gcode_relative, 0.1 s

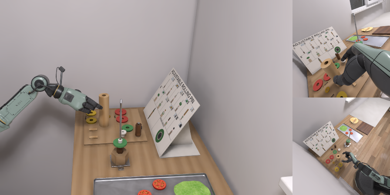R 666 -112 952, 80 17 -58, 21 -98 0, 43, tips 19 14 148, 20 98 150, 8 52 90, -13 49 80. Camera 192 -1276 1643, 49 74 -46, 85 -52 6

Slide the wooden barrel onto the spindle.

G91 G1 X3.5 Y0.6 Z-1.7 A0.0 B0.0 C0.0 S42.1
